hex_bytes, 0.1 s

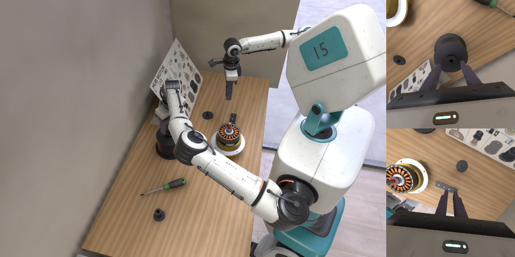R 135 874 967, 0 100 -1, -1 1 100, 16. L -141 906 807, -15 98 15, -70 0 -71, 62. Base. Camera 1052, -3 75 66, 100 4 0

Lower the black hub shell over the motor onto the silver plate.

7ED8AD83C800800800DEF800800800800800800832800800800
